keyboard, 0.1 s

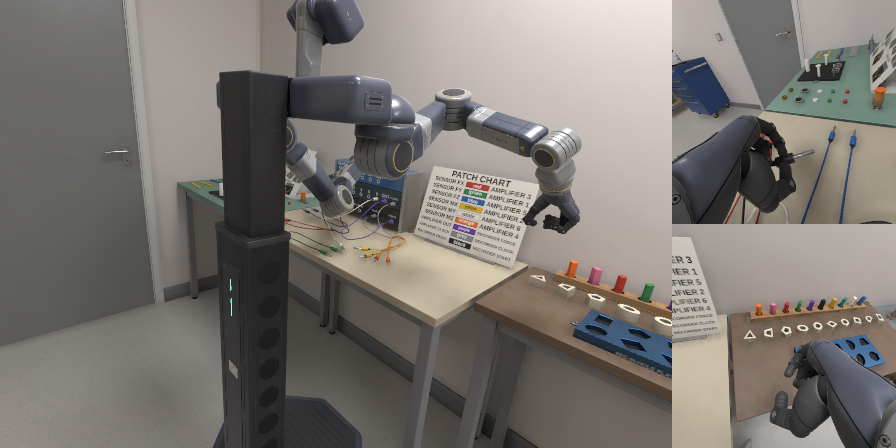R 510 247 829, -20 90 39, 98 17 12, 11, tips 17 29 106, 17 66 107, 6 43 74, -10 40 66, -22 39 60. L -28 371 1559, -11 90 42, 98 16 -9, 1, tips 18 -35 106, 21 -57 109, 7 -45 63, -10 -44 56, -22 -42 50. Base. Camera 496, 2 30 95, 100 -6 0

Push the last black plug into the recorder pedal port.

R> x1 L> d7 f1 w2 e4 j1 x1
